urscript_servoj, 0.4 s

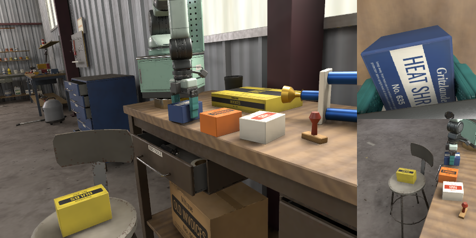R joints -34 51 0 127 8 1 53, 293 166 912, 0 0 -100, 46 89 0, 82. Camera 1166 509 1122, -89 -38 -24, -37 92 -8
servoj([-0.5904, 0.8984, -0.0015, 2.2242, 0.1371, 0.0218, 0.9336])
rq_move(32)

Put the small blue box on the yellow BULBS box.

servoj([-0.6043, 0.7937, -0.0163, 2.2573, 0.1419, 0.0946, 0.9326])
rq_move(37)
